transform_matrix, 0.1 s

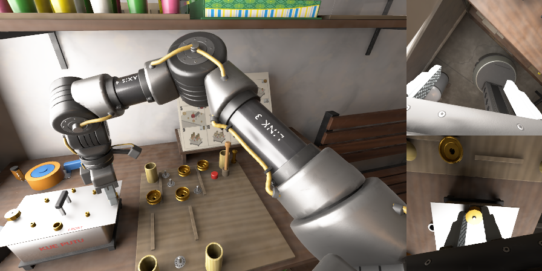R 556 -43 129, 1 1 -100, -100 6 0, 26. L 361 396 281, 0 0 -100, 10 -99 0, 110. Base. Head -34 32. Camera 124 -50 540, 70 -48 -52, -56 -83 0
right matrix: -0.061 -0.998 0.005 0.556 -0.998 0.061 0.005 -0.043 -0.005 -0.005 -1.000 0.129; gripper: 0.026
left matrix: 0.995 0.104 -0.004 0.361 0.104 -0.995 0.000 0.396 -0.004 0.000 -1.000 0.281; gripper: 0.110
base: 0.000 0.000 0.000
head: -0.600 0.553

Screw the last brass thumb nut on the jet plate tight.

right matrix: -0.470 -0.883 0.007 0.556 -0.883 0.470 0.002 -0.045 -0.005 -0.005 -1.000 0.130; gripper: 0.000
left matrix: 0.995 0.105 -0.003 0.361 0.105 -0.995 0.000 0.396 -0.003 -0.001 -1.000 0.281
